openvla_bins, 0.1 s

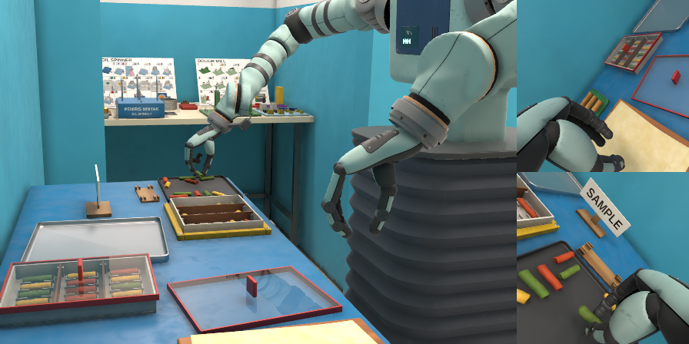R -145 -2 1463, -3 98 21, -95 4 -32, 2, tips 12 28 104, 13 50 105, 5 37 61. L 114 59 676, -2 98 22, 100 0 10, 22, tips 13 -22 105, 17 -56 105, 3 -57 105. Base. Camera 1166, 2 -98 -22

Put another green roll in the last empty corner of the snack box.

130 129 108 126 128 134 3 128 128 128 128 128 128 128 128 128 128 128 128 128 128 128 70 128 128 128 128 128 128 128 128 128 128 128 128
